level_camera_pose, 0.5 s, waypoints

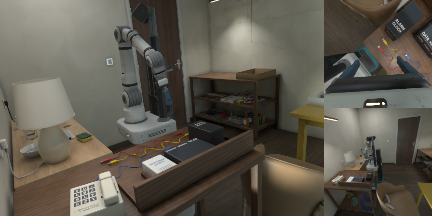R 13 277 1149, 25 97 0, -1 1 -100, 110. Base. Camera 479, -3 27 96, 99 11 0
R503569537525597500499501400110 B500500500

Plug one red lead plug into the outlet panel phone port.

R503571537
